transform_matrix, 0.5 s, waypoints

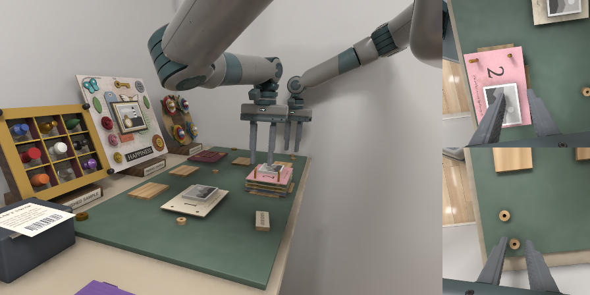R 624 -513 48, 0 0 -100, 99 17 0, 32. L 510 -153 82, -1 1 -100, 90 43 0, 40. Base. Camera 37 490 295, 69 -69 -22, -70 -71 3
right matrix: -0.172 0.985 0.004 0.624 0.985 0.172 0.005 -0.513 0.004 0.005 -1.000 0.048; gripper: 0.032
left matrix: -0.426 0.905 -0.005 0.510 0.905 0.426 0.006 -0.153 0.008 -0.002 -1.000 0.082; gripper: 0.040
base: 0.000 0.000 0.000

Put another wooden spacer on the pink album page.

right matrix: -0.172 0.985 0.004 0.623 0.985 0.172 0.005 -0.513 0.004 0.004 -1.000 0.048
left matrix: -0.419 0.908 0.003 0.653 0.908 0.419 0.004 -0.117 0.003 0.004 -1.000 0.054; gripper: 0.032
